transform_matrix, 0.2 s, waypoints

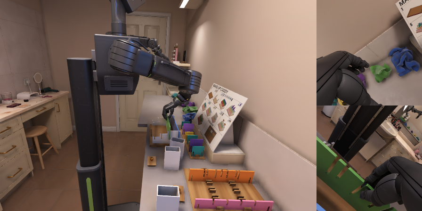R 341 121 119, -8 0 -100, -99 9 8, 0, tips 13 33 105, 18 45 104, 5 44 105, -8 36 47, -18 35 43. L 388 417 417, 0 0 -100, -100 0 0, 81, tips 13 10 103, 18 -89 104, 3 -89 105, -11 -90 102, -24 -88 86. Base. Camera 56 -761 497, 23 93 -30, 97 -23 4
right matrix: -0.090 -0.993 -0.075 0.341 -0.996 0.090 0.002 0.121 0.005 0.075 -0.997 0.119; gripper: 0.000; thumb: 0.013 0.033 0.105; index: 0.018 0.045 0.104; middle: 0.005 0.044 0.105; ring: -0.008 0.036 0.047; little: -0.018 0.035 0.043
left matrix: 0.001 -1.000 -0.002 0.388 -1.000 -0.001 -0.002 0.417 0.002 0.002 -1.000 0.417; gripper: 0.081; thumb: 0.013 0.010 0.103; index: 0.018 -0.089 0.104; middle: 0.003 -0.089 0.105; ring: -0.011 -0.090 0.102; little: -0.024 -0.088 0.086
base: 0.000 0.000 0.000

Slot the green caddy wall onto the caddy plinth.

right matrix: -0.090 -0.993 -0.079 0.341 -0.995 0.092 -0.031 0.122 0.038 0.076 -0.996 0.113; thumb: 0.016 0.063 0.088; index: 0.017 0.030 0.097; middle: 0.004 0.028 0.095
left matrix: 0.001 -1.000 -0.002 0.388 -1.000 -0.001 -0.003 0.417 0.003 0.002 -1.000 0.417
